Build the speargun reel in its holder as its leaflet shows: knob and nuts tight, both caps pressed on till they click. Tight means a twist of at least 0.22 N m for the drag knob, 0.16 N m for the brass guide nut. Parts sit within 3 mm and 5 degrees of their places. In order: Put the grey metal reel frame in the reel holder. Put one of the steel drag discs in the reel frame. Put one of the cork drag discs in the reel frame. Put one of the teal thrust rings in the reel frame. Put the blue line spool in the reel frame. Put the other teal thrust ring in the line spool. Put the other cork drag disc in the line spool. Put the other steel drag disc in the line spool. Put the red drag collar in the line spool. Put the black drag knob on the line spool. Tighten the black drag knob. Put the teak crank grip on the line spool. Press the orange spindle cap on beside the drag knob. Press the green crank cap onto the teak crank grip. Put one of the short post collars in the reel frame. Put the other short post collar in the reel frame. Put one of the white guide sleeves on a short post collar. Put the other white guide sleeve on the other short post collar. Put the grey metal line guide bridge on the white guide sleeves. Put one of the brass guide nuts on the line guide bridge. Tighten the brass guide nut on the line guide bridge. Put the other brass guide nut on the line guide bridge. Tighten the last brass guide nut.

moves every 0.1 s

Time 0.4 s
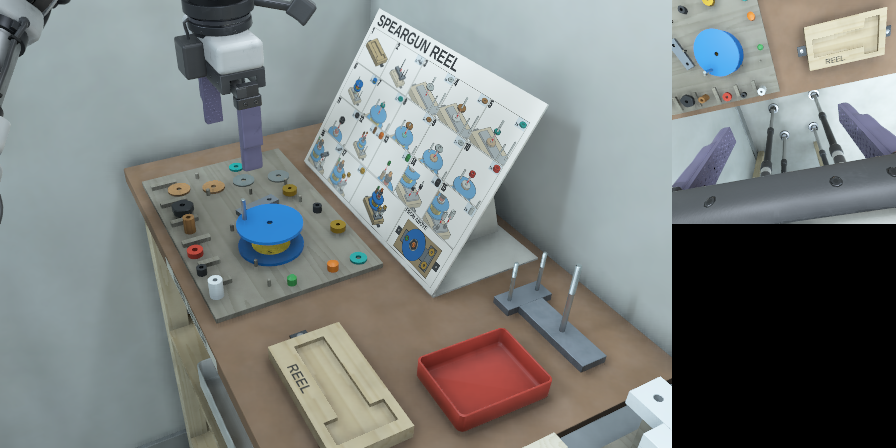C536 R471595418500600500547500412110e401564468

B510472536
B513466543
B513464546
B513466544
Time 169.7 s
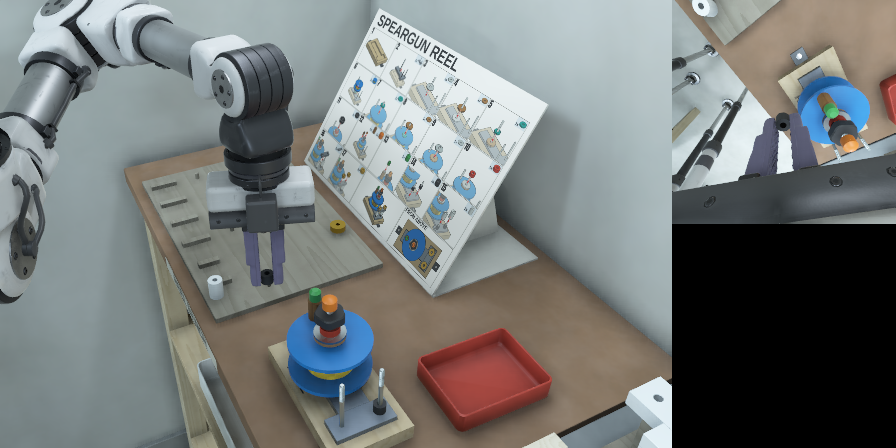C536 R482629397501599489599500512014e415582470

R538481450
R538488451500501499500e568485479
R536506453e567502479
R532524459e558511481
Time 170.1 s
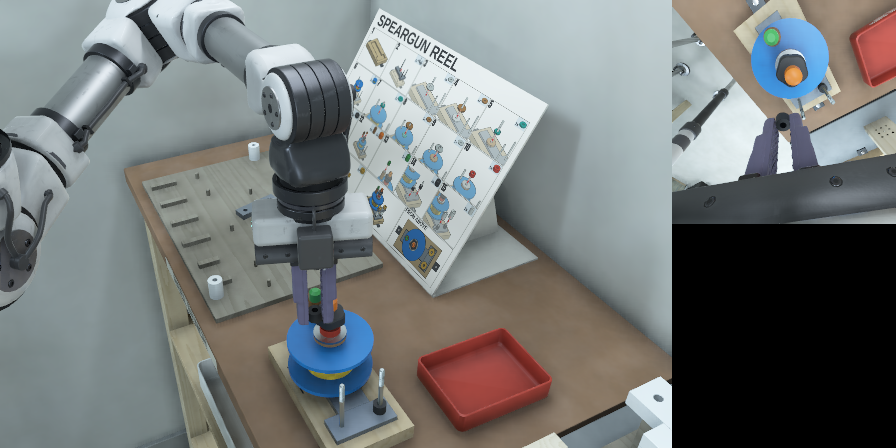C536 R496627378502599490599499511014e443575461

R521531472
R511527485
R504517495
hold
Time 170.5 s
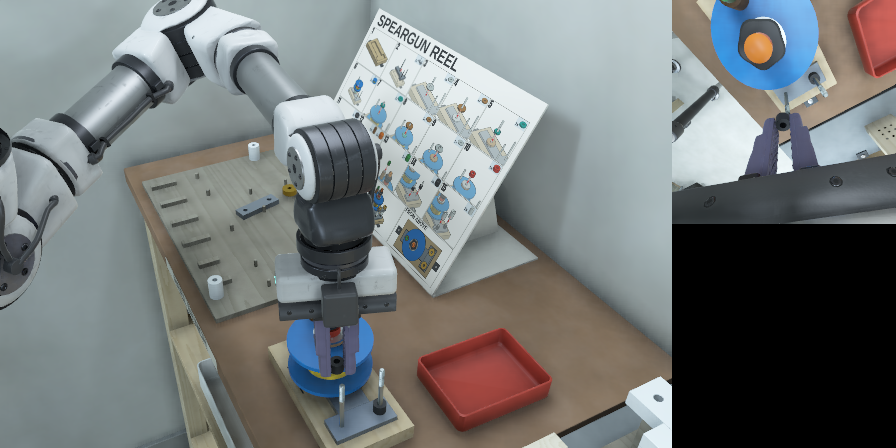C536 R500636372502599489599499512014e454579457

hold
hold
R503506496
R505511493
R504513494
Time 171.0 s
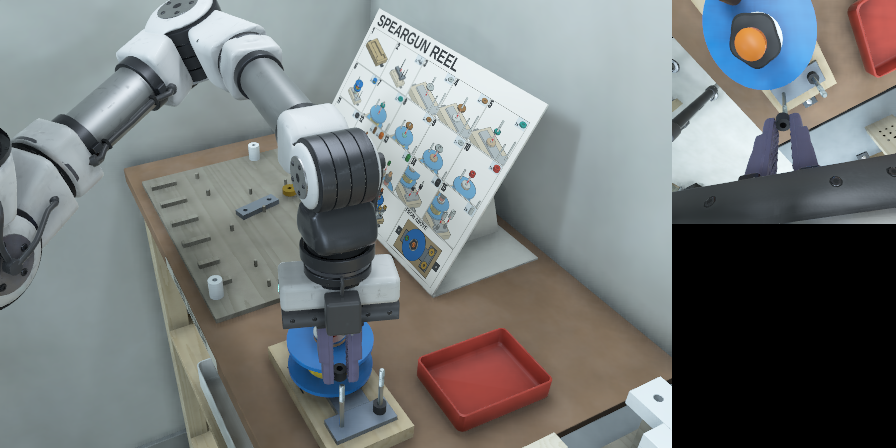C536 R501638370502599489599499511014e456579456

R502510498
R500506499
hold
hold
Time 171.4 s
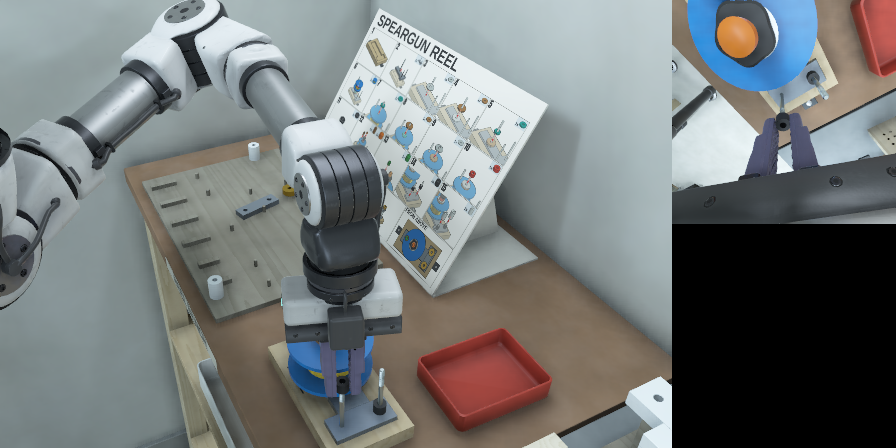C536 R502641370502599489599499511014e457581456

hold
R500511501
R500523500
R500532500
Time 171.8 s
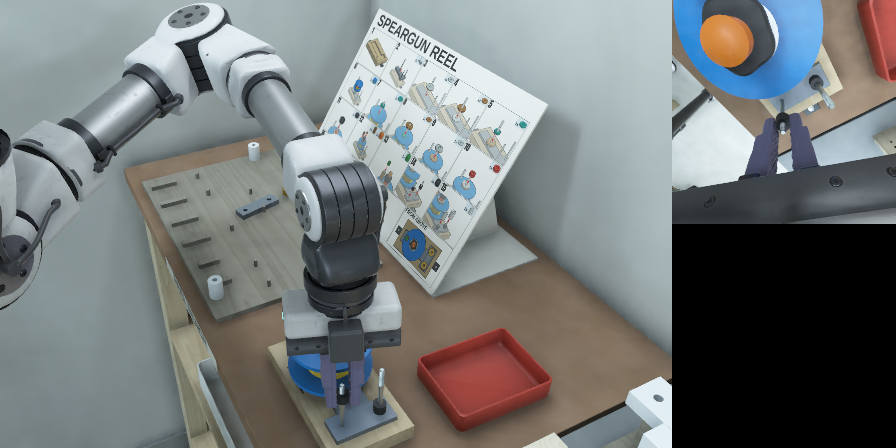C536 R502647370502599489599499512014e458582456

R500532500
R499525500
R499516500500500500514
R500508500500500500507
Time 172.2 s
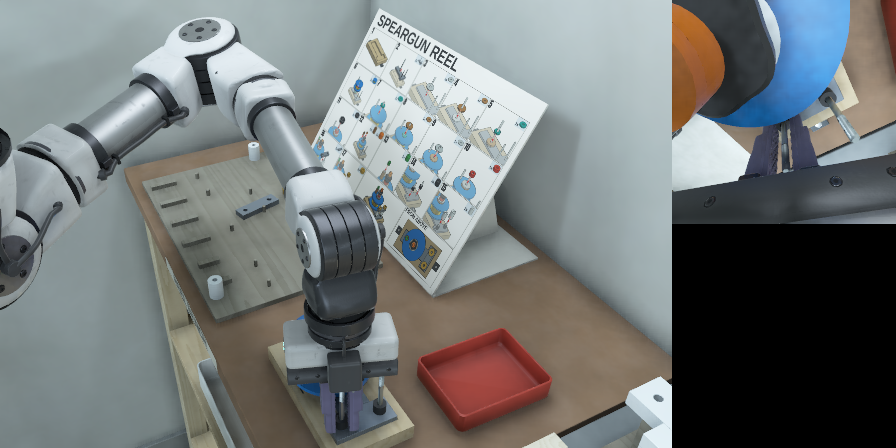C536 R502656370502599489599499511014e459587456

hold
hold
hold
hold
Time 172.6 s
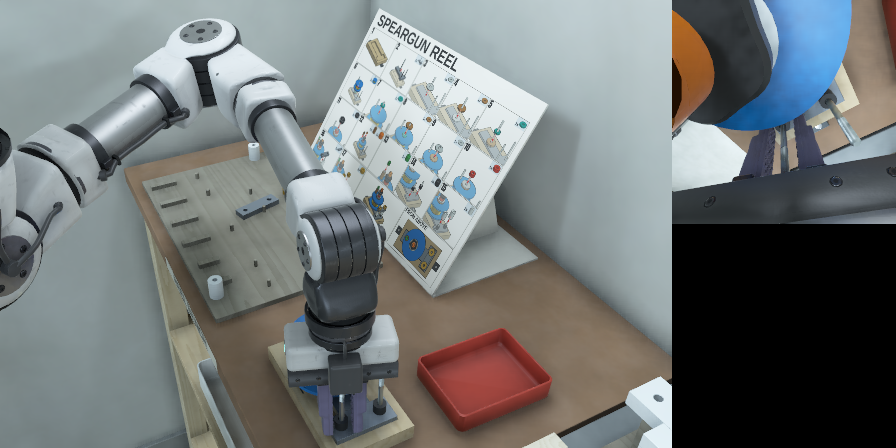C536 R502656370502599489599499511021e459587456

hold
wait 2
R500486500
R500471500
R500455500
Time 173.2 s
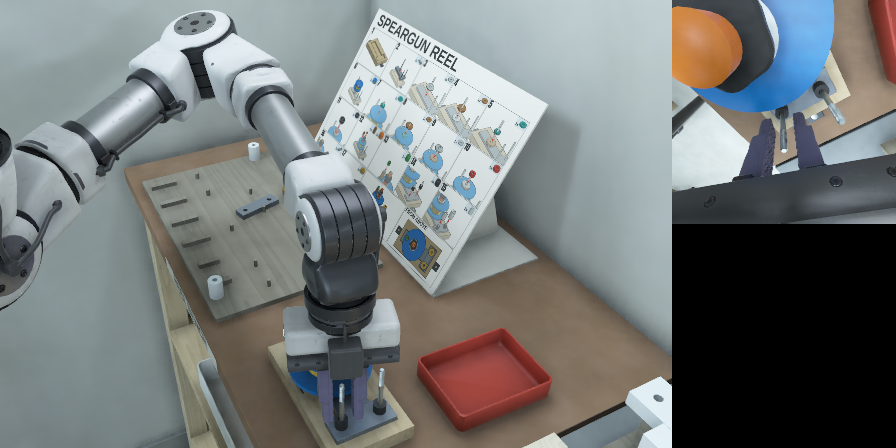C536 R502649370502599489599499512021e458585456

R498449502500500500510
R488452512
R476461523501501500500
R464470534
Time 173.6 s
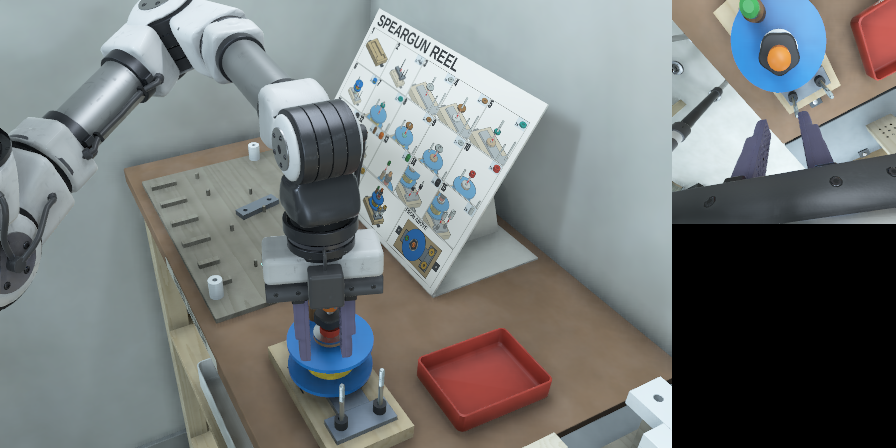C536 R495631376503599490599498511031e450577459

R460476541501502501500
R461483548501502501500
R467489553502502501500
R475497559502502501500
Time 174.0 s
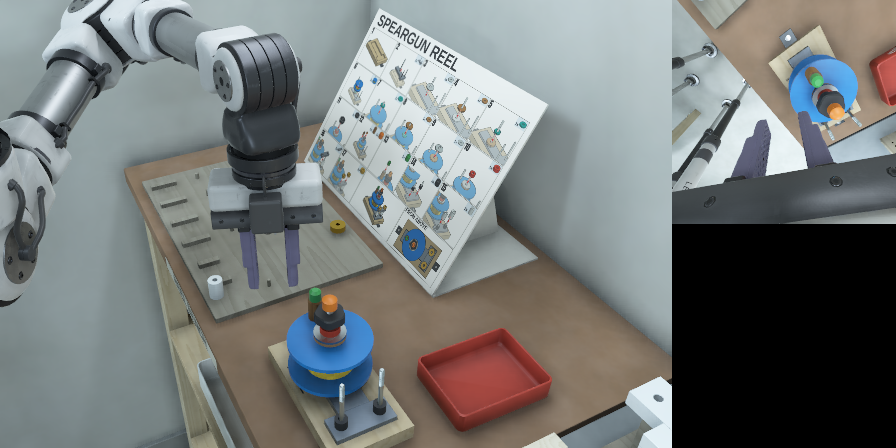C536 R483624393502600491600498509031e425580468

R482503562501502501500
R486508564501502501500e445524506
R488509564502502501500e446511500
R488509564502502501500e450506496
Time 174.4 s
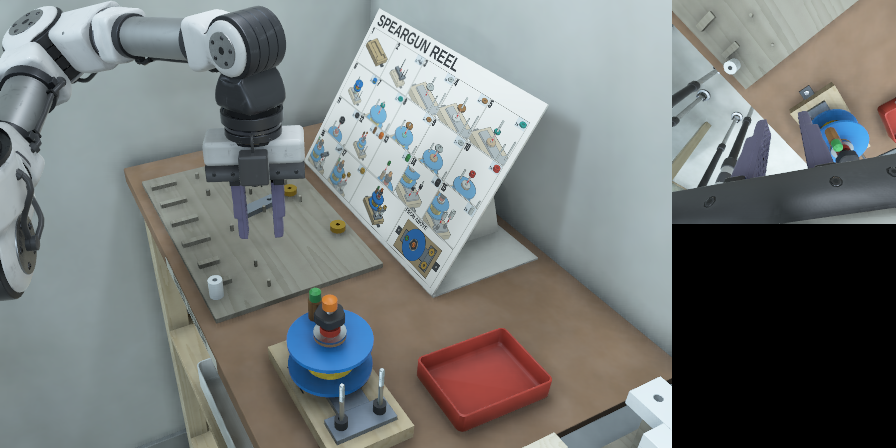C536 R477627421501600493600499505031e403589471

R489509564502502500500e454496491
R489510565502502500500e461499491
R489510565502502500500e468502492
R489510565502502500500e474496491
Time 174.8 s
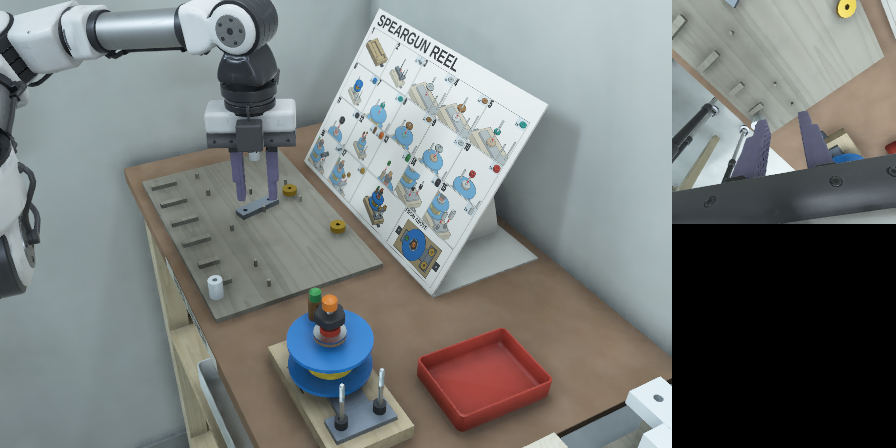C536 R473630444501600494600499503031e386589469

R489510565502502501500e478494492
R489509564502502501500
R489510564502502500500
R489510565502502500500
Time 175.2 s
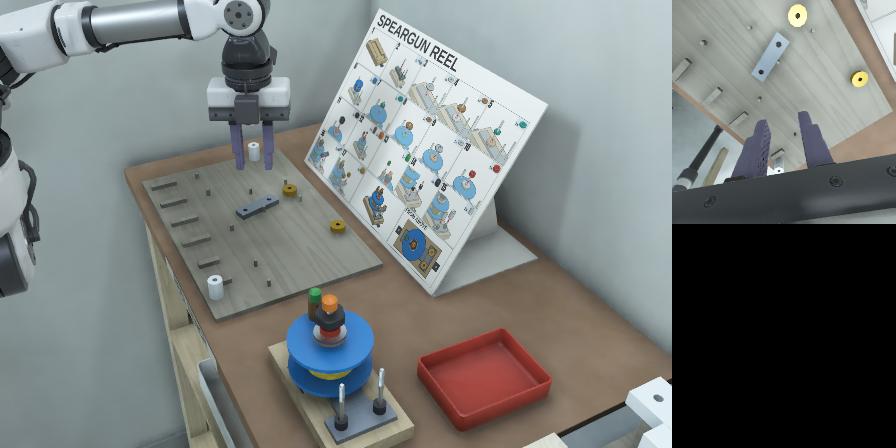C536 R470633469500600496600500500031e380589467

R489510565
R489510564502502500500
R489511564
R489510564503502501500
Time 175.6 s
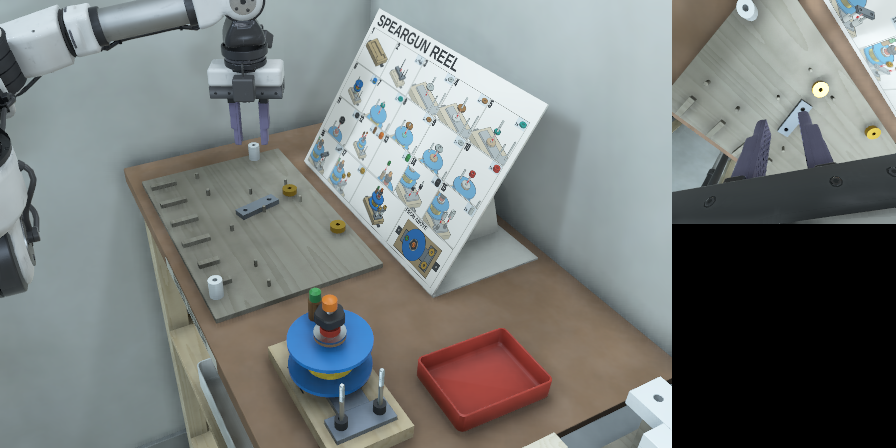C536 R465637498501600497600499498031e381593468

R489511564
R490513562502502500500
R491516556502502500500
R494520539
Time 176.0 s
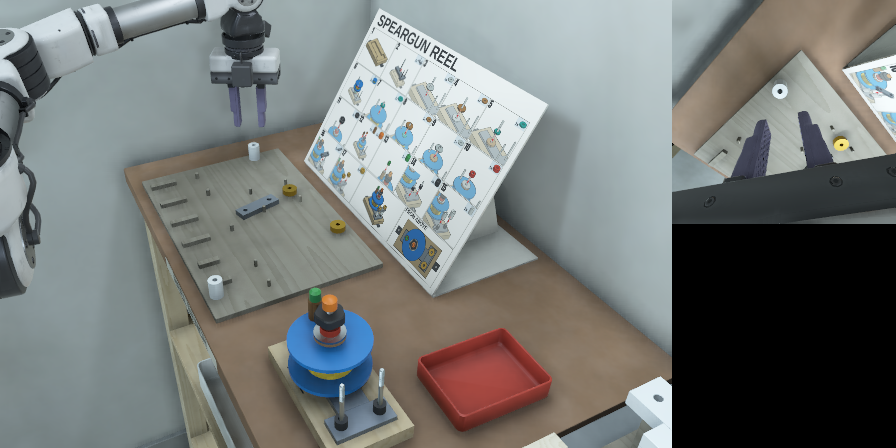C536 R462642522500600499600500495031e388595470

R497522520
R499517507
hold
hold
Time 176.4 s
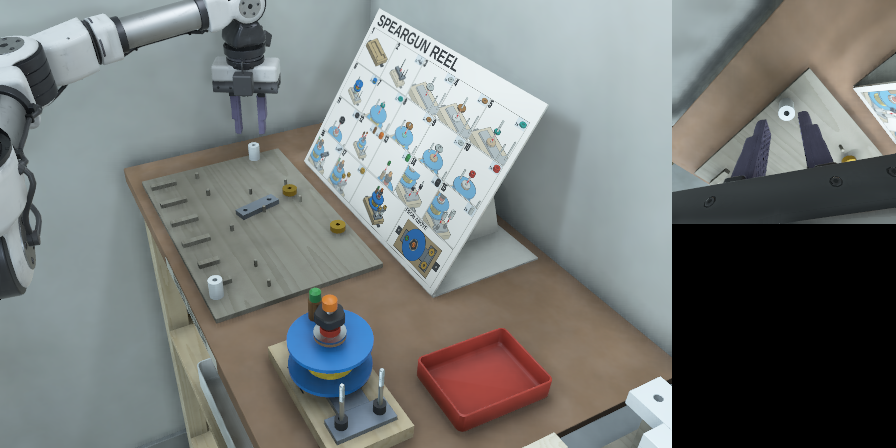C536 R462647525500600500600500495031e390598471

hold
R502512500
R503524499501500500500
R503528499
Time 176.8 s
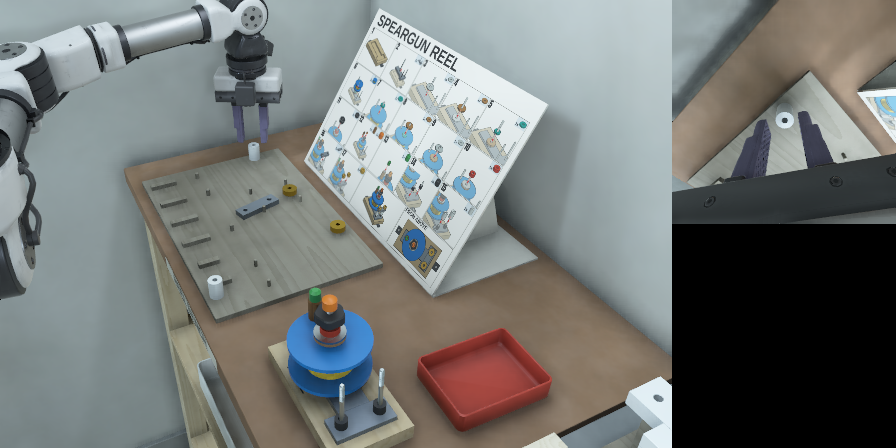C536 R463653524500600501600500495031e390600471

R501522499
R500512500
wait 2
R500500500500500500469
hold
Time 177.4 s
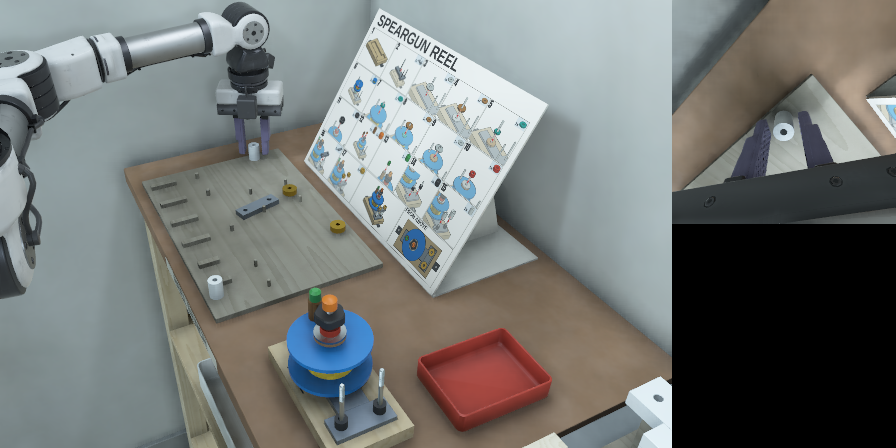C536 R463657524500600501600500495031e389603471

hold
hold
hold
hold
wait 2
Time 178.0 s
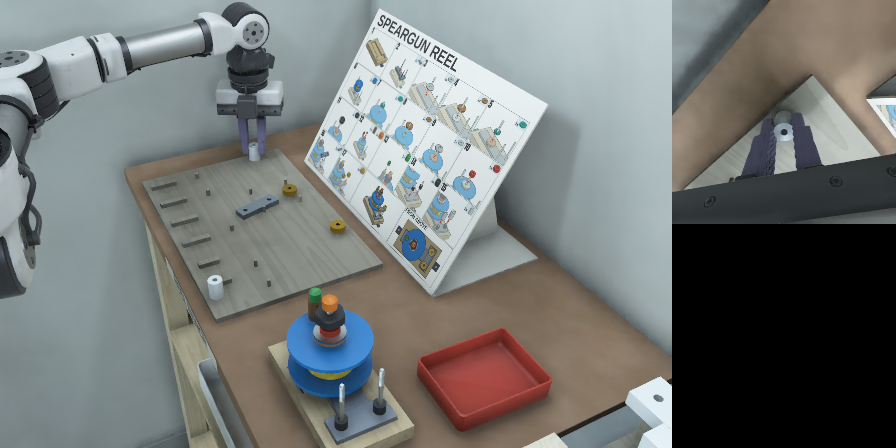C536 R463657525500600501600500495018e389603471

R500486499
R502473496
R510469484
R519476469
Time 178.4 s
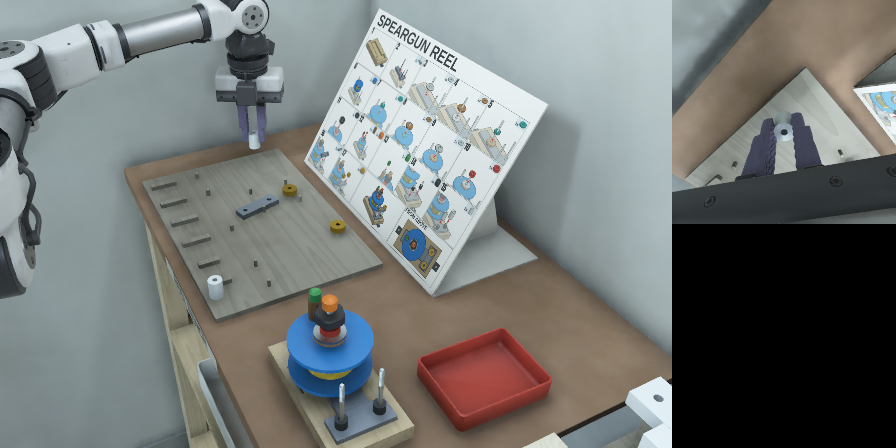C536 R463651523500600501600500495018e389599471

R528485456
R532490449
R534494445
R534494444
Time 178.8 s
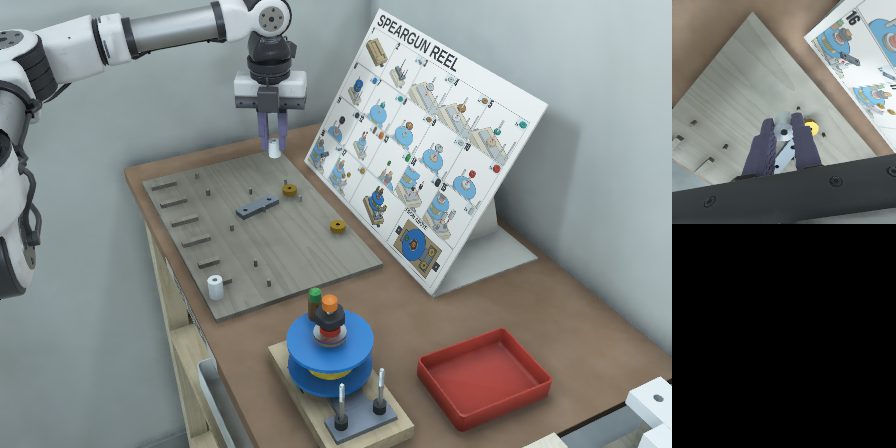C536 R474645505500600501600500495018e391595471

R534494444
R534494444
R533494443e524499504
R531494443e524497503
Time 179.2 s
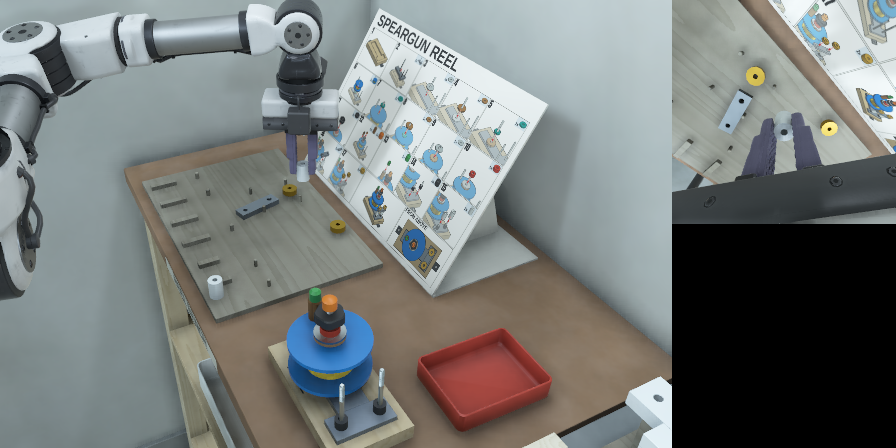C536 R487642482500600501600500495018e399593472

R529494442e527494502
R527493441e529492501
R525492440e530494501
R522492439500501499500e532492499
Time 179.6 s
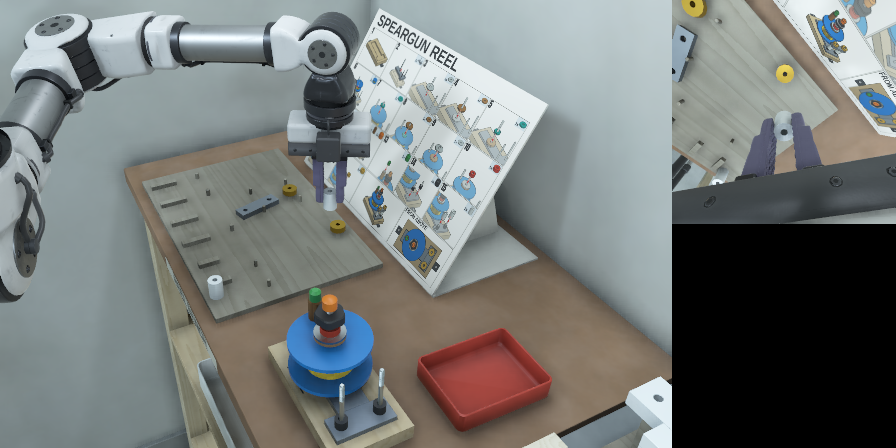C536 R499639455500600501600500495018e410591472

R519492438
R517492438
R514492437
R513492437
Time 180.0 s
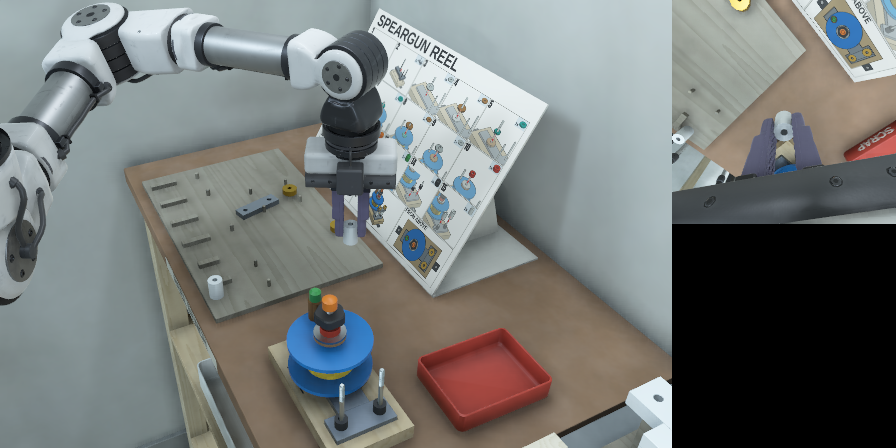C536 R505636430501600502600499494018e424586470

R511492436
R511492436
R510492436
R511492437
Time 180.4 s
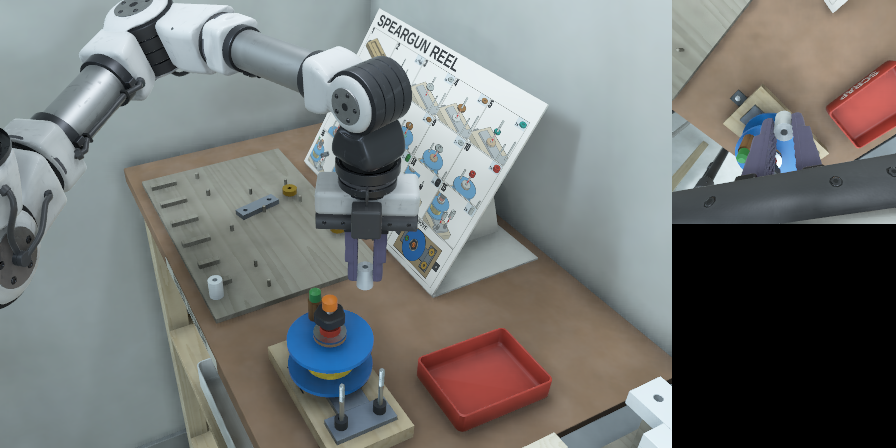C536 R509633404501600502600499494018e442581464

R510492439
R509493444
R506501459
R504509476
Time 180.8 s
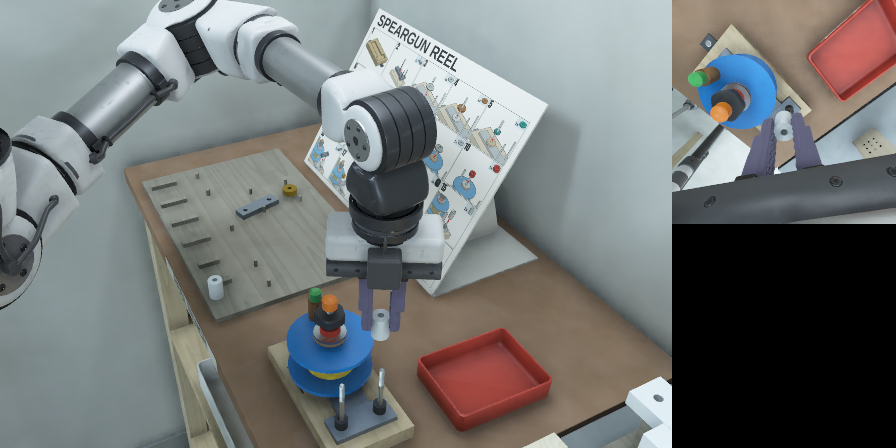C536 R512631382501600502600499494018e458576454

R502509491
R501504497500500500500
hold
hold
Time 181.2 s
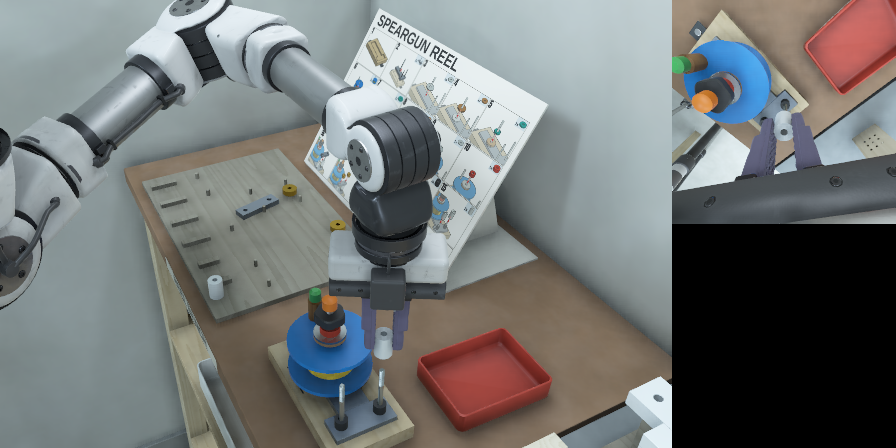C536 R512633379501600501600499494018e460577452

R500500501
hold
R500501500
R500505494501500501500
R499510489502500502500
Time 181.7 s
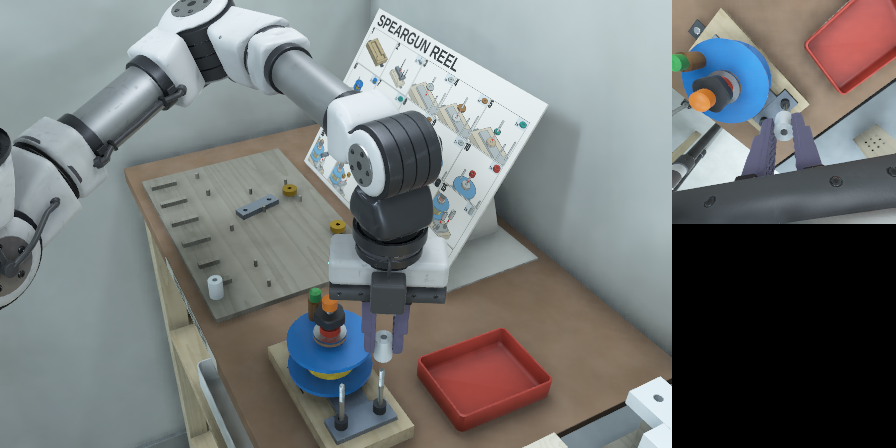C536 R512635378500600502600500494018e461577452

R500512490502500501500
R500511496
hold
R500503500500500500500
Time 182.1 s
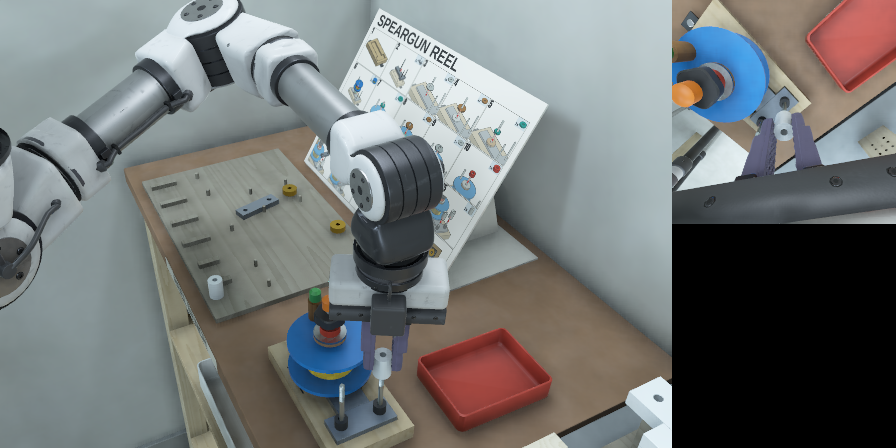C536 R512638376500600504600501494018e463578450

hold
hold
hold
R500509500
R500519500
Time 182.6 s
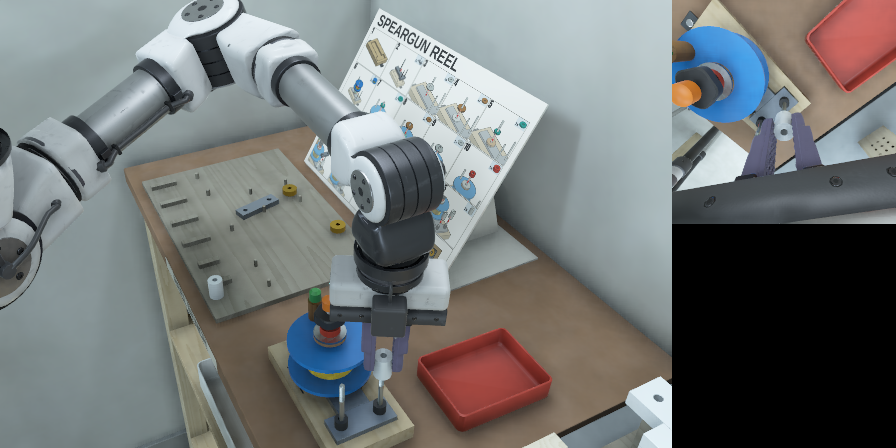C536 R512639376500600504600501494018e464578450

R499526500
R499526500
R500520499
R500513499500500500515
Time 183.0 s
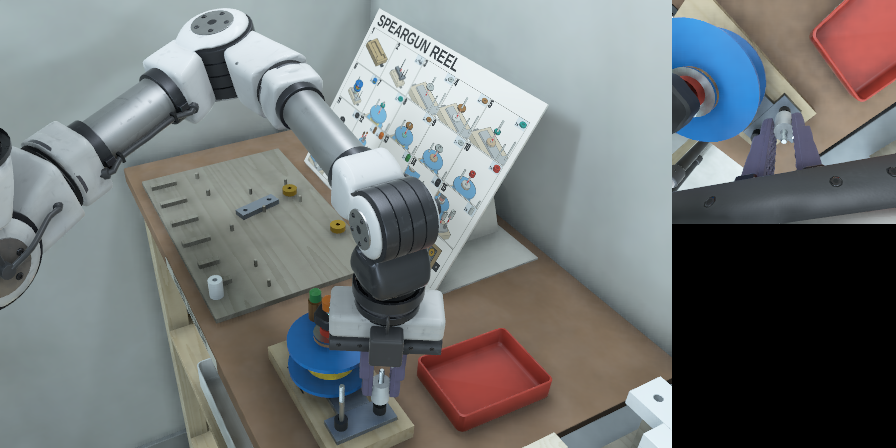C536 R512649376499600504600501494018e465583451

R500506500500500500508
hold
R500500500
hold
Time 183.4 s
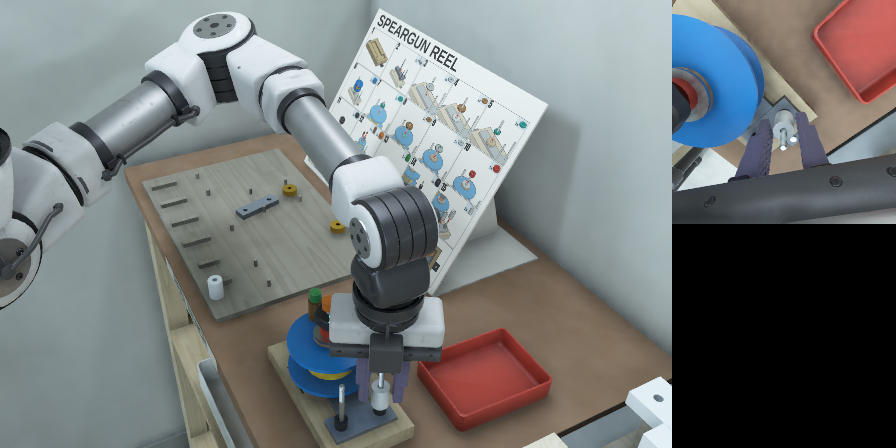C536 R512650376499600504600501494026e465583451

hold
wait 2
R500486500
R499471500500500500505
R493458502
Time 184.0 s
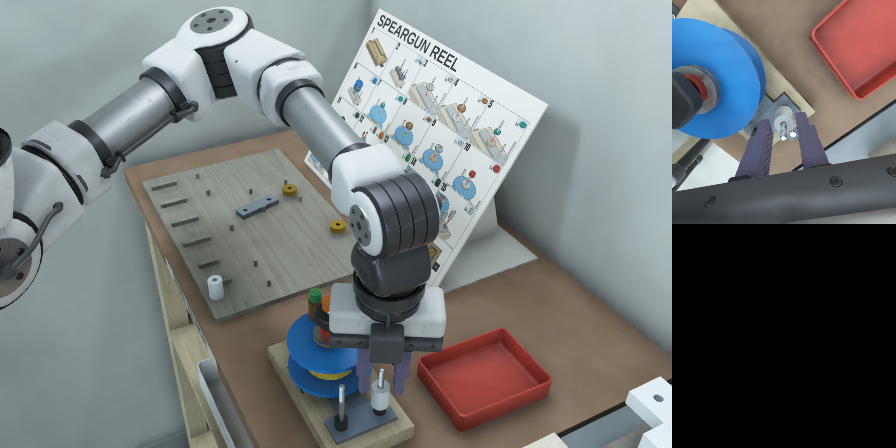C536 R512645376499600504600501494026e464581451

R484456504499501500500
R467462508498503500500
R451471513497504500500
R442480520496504501500
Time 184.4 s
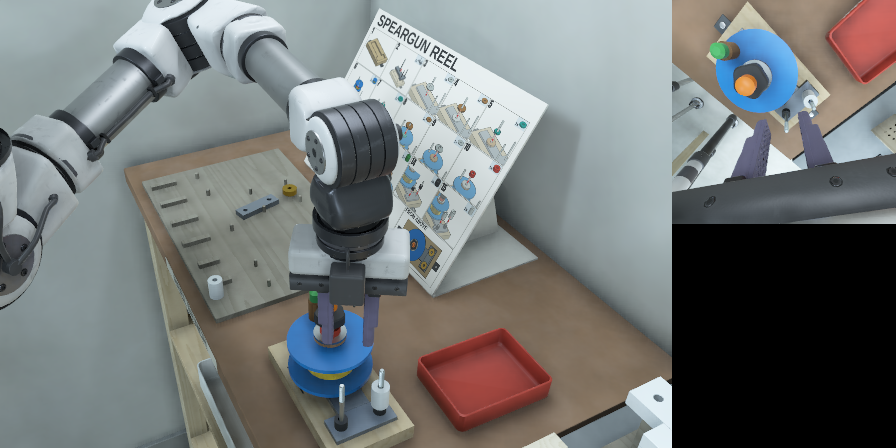C536 R500630379500600502600500491031e453575456

R442487526496503501500
R447497535496504501500
R453505543496504501500
R460513549496504501500
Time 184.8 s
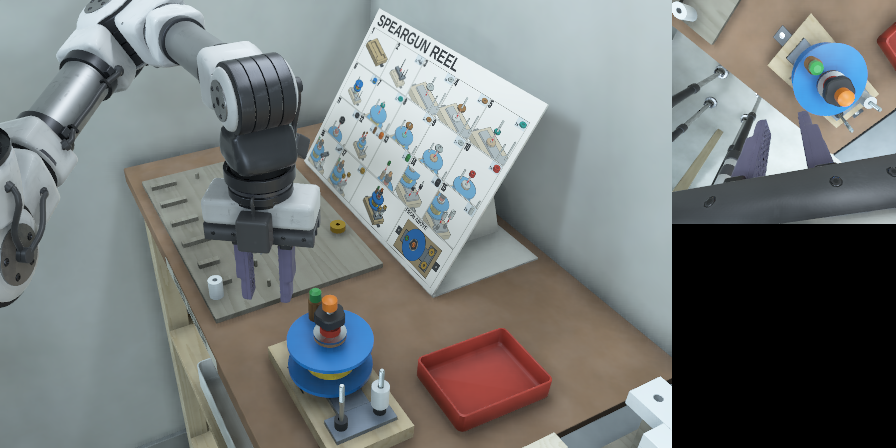C536 R479627393500600496599500486031e427582468

R465518552496504501500
R468521554497504501500e419531503
R469522554497504501500e419524494
R469523552497503501500e423512485
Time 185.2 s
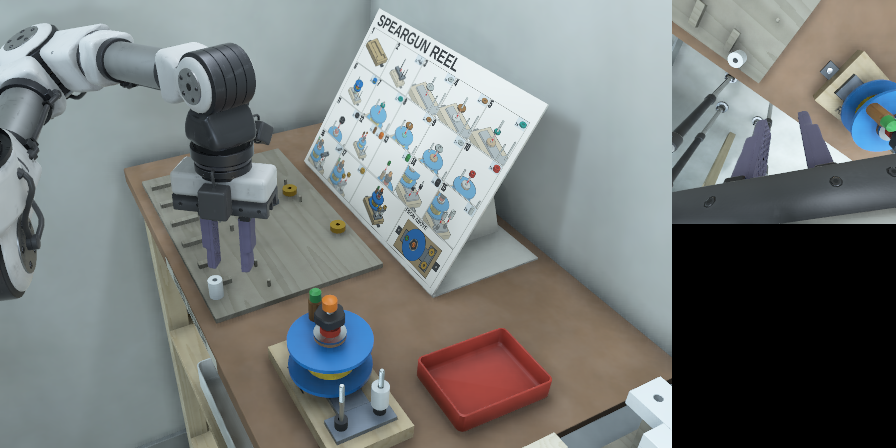C536 R466635415499600491598500480031e395596471

R472525547497503501500e435515483
R481526533
R491525516
R498517505
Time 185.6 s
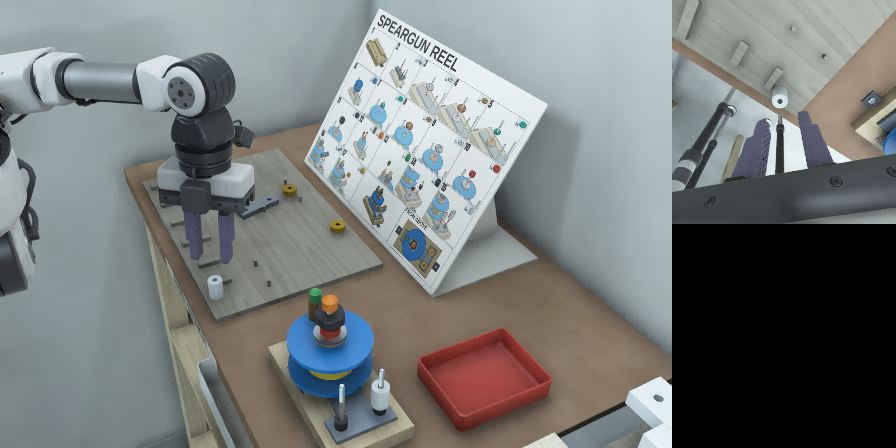C536 R459645429497599488598500478031e376602467

hold
hold
R500500500500501500500
hold
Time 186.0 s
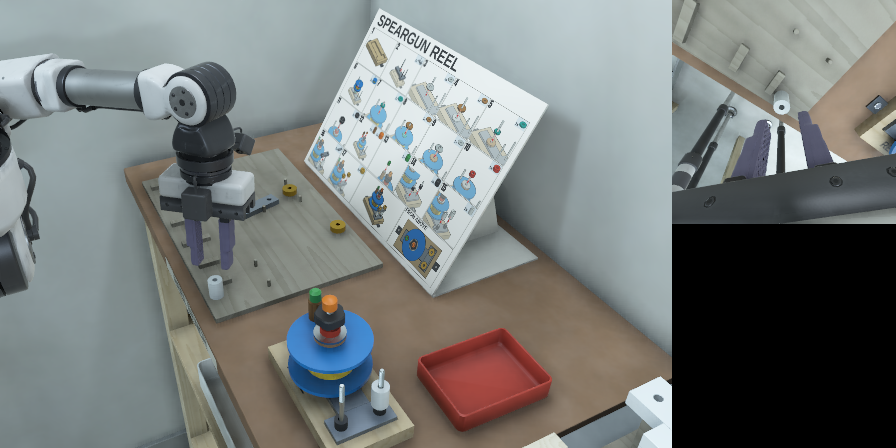C536 R458647429497599488597500477031e376603467

hold
hold
R500513500
R499525500
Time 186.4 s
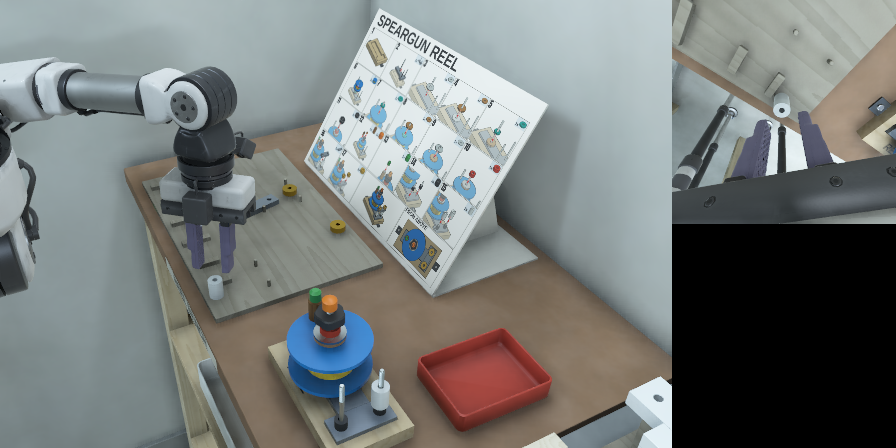C536 R458650429497599488597500477031e376604467

R499528499
R499521500
R500512500
hold
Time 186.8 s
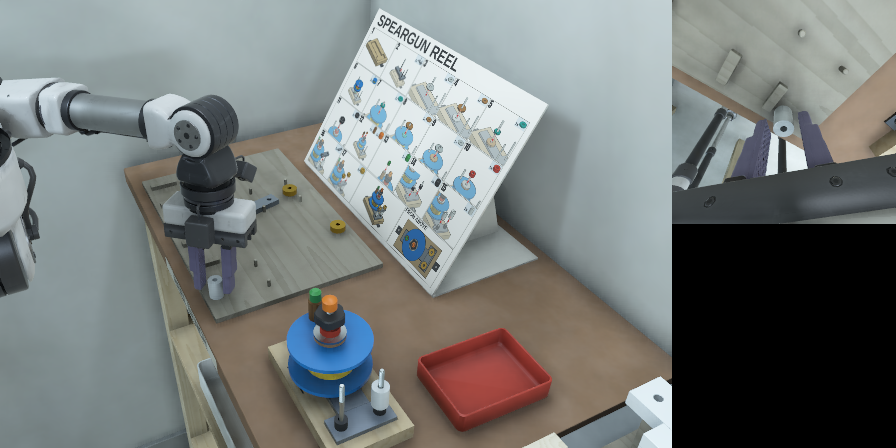C536 R458657429497599488597500477031e375609466

hold
R500500500500500500469
hold
hold
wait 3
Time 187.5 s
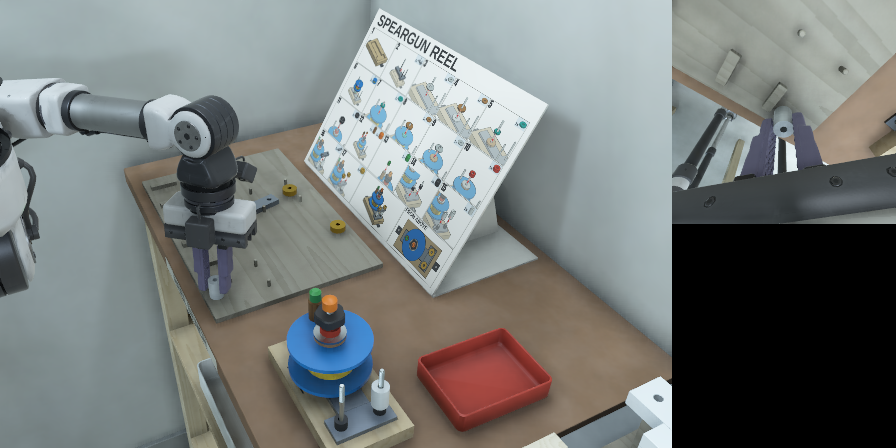C536 R458657429497599488597500477019e375609466

hold
hold
R500486499
R501472496
R507464483
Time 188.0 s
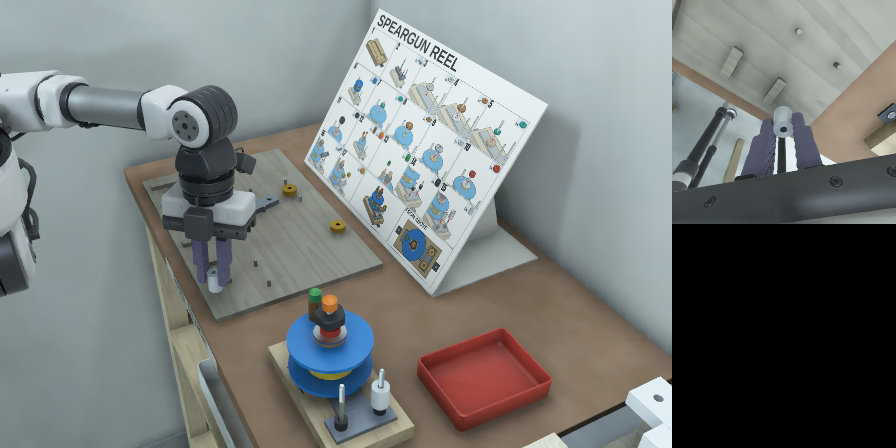C536 R458652428497599488597500477019e376606467

R514467466
R519471452501500500500
R521476445
R522478442
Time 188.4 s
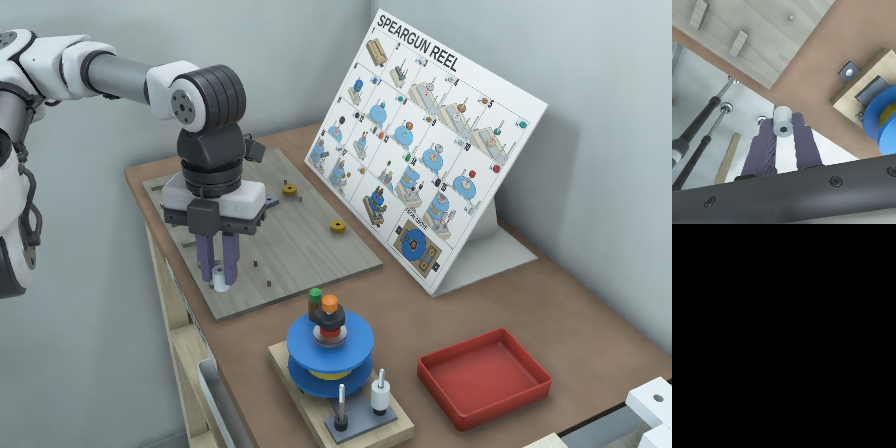C536 R465640411497599490597500477019e394594471

R524479442
R528480444
R534482446
R543486453500500500500
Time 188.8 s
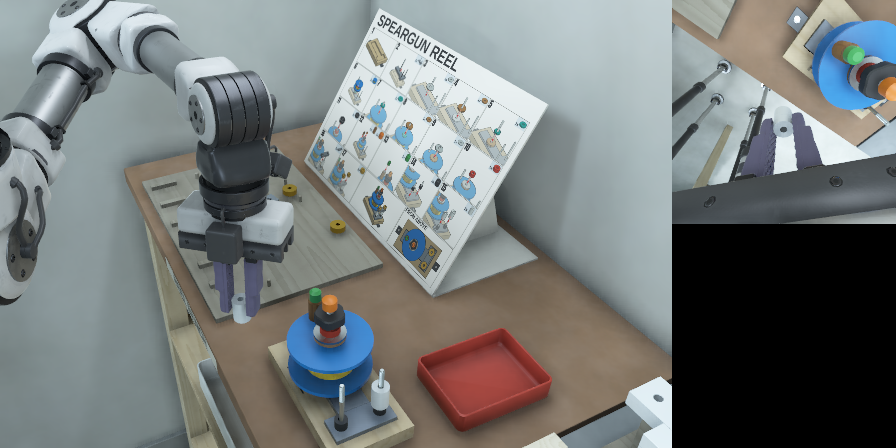C536 R475632389497599490597500477019e424581469

R551491461
R556497471500501500500
R555501478
R541508485
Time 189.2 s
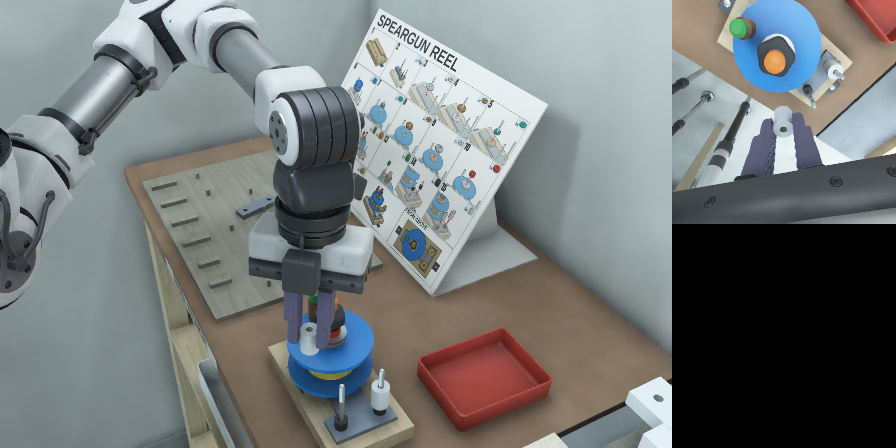C536 R493630376496599490597501476019e450575458

R525513492
R511511497
hold
hold
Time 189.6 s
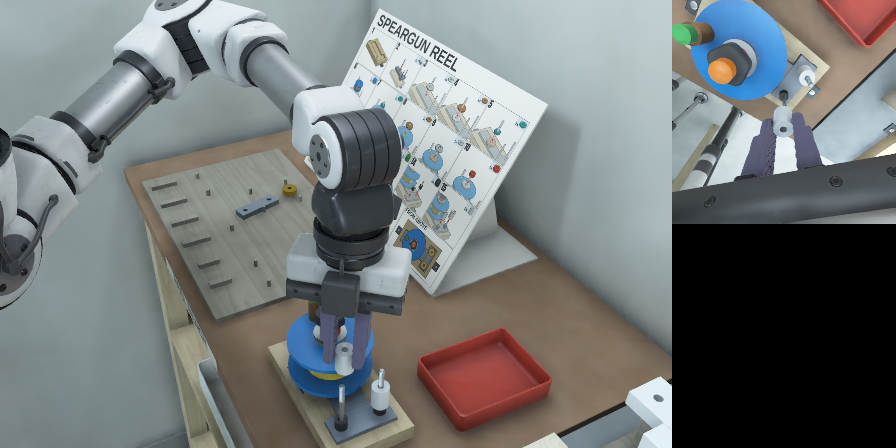C536 R502633373497599490597501476019e455576455

hold
R499506495
R498511490499500499500
R498513491
R499510496
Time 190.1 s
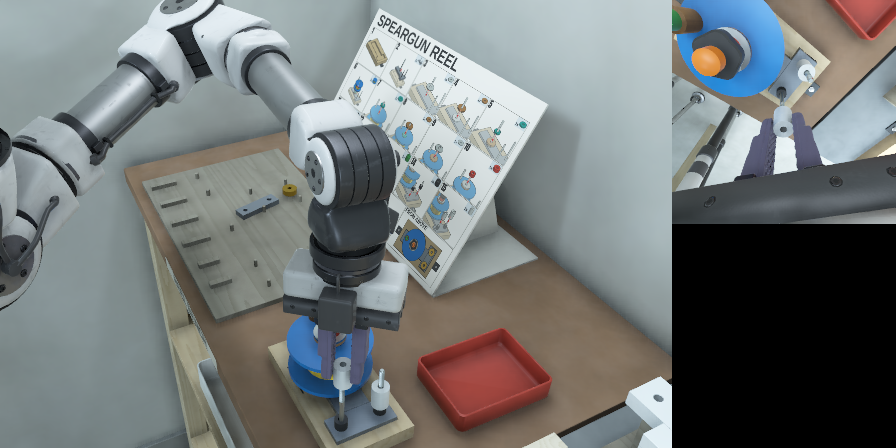C536 R501636370498599489597500476019e457577455

R500506499
hold
R500500500
hold
hold
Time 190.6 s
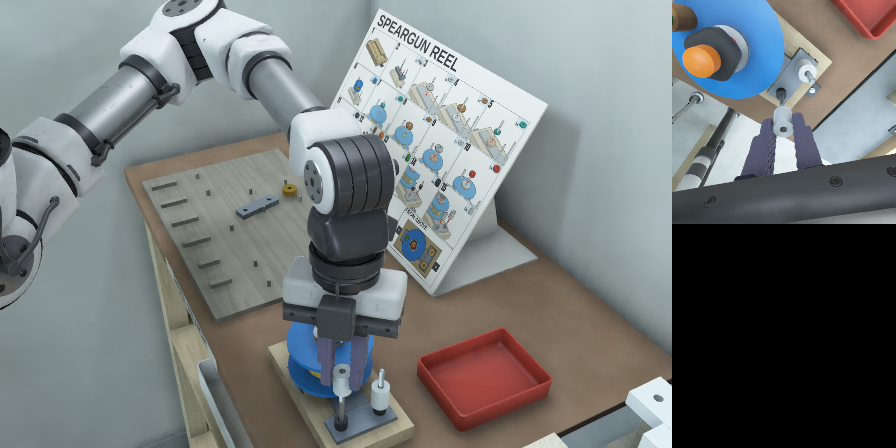C536 R501638370498599489597499476019e457578455

R500510500
R500519500
R500526500e503507501
R500525500
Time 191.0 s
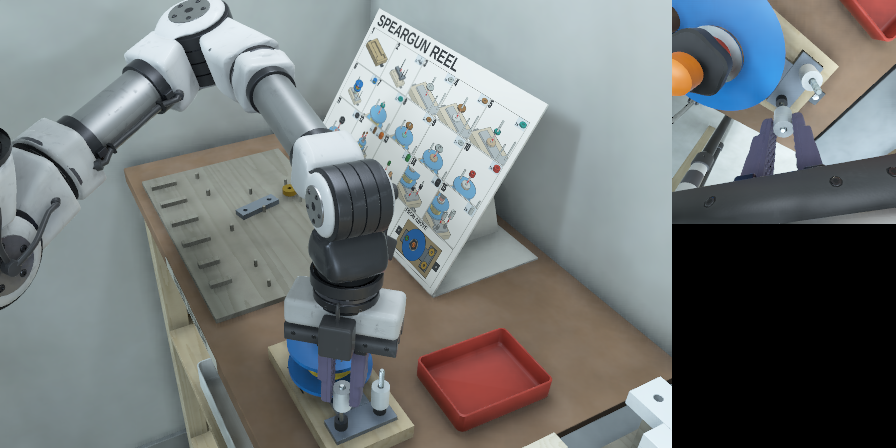C536 R501646370498599489597500476019e458580455

R500520500
R500513500500500500514
R500506500500500500507
hold
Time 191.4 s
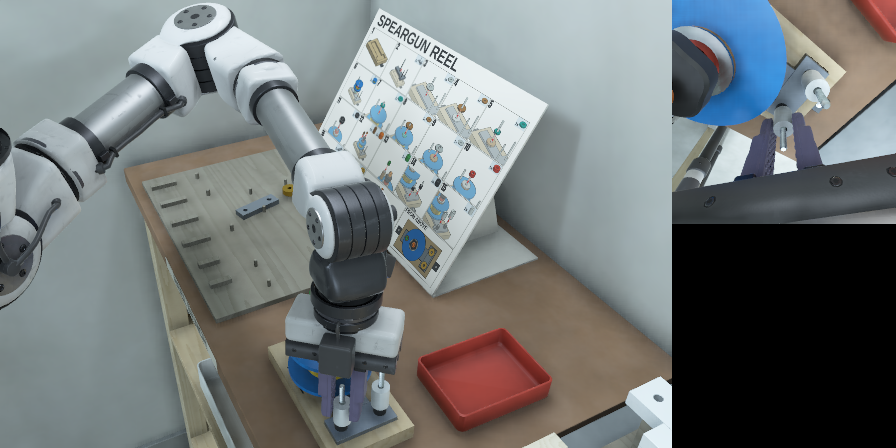C536 R501650370498599489597500476019e459582455

hold
hold
hold
hold
hold
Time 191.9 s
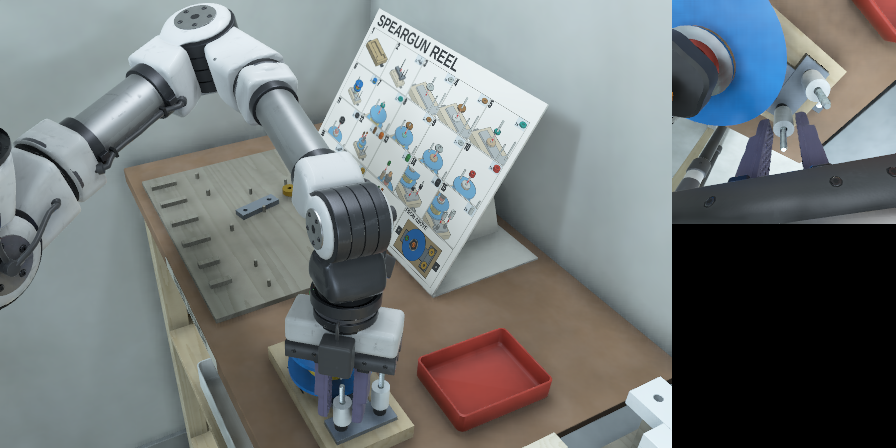C536 R501650370498599489597500476026e459582455

R500486500
R500471501500500500540
R498459506500498499540
R496457514500496500540
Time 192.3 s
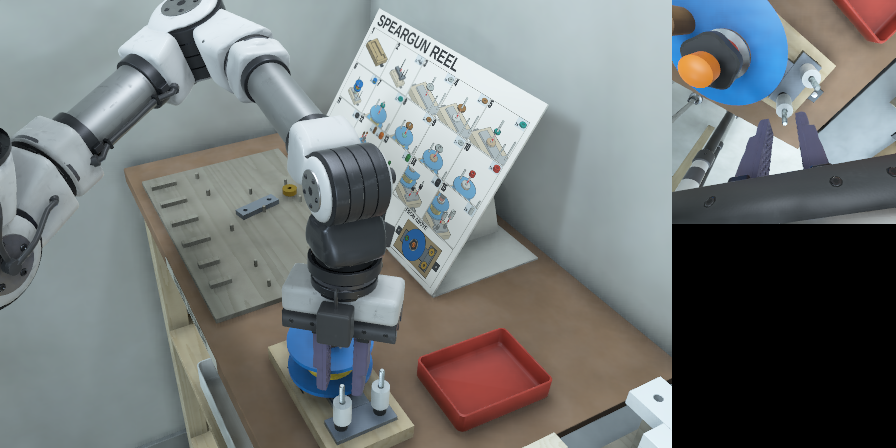C536 R501638371499599489597499478026e456578455

R490464531501492500540
R485475548501489500540
R481483558502486500540
R480485560502486501534
